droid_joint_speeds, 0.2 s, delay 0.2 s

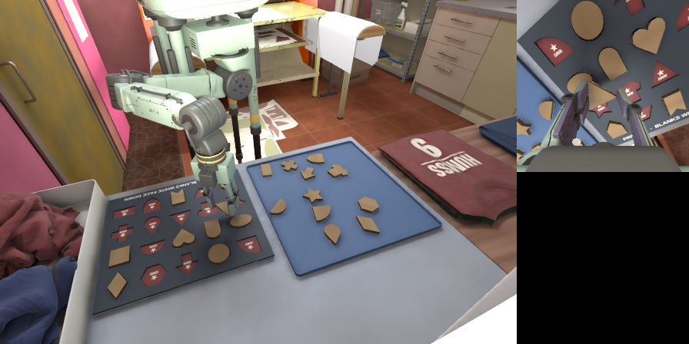R joints 84 102 -81 106 104 -95 66, 639 -238 67, 0 1 -100, -69 -73 -1, 46. Torso joints 597. Base. Camera 1099 -360 558, -68 34 -65, 49 87 -5

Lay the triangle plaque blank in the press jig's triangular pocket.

[0.36, -0.14, -0.03, -0.14, -0.13, -0.07, -0.61, 0.67, 0.013, 0.000, 0.000, 0.00]
